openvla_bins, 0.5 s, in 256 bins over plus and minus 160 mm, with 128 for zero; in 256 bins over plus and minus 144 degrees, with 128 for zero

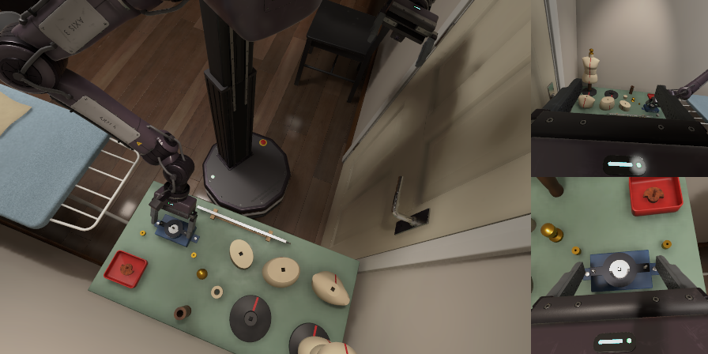R -286 151 804, -27 82 50, -93 -35 7, 107. L 293 -288 587, -45 83 -32, -88 -47 2, 110. Base. Camera 886, 8 -39 -92

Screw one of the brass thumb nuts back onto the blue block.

117 121 106 135 130 126 155 128 128 128 128 128 128 255 128 128 128
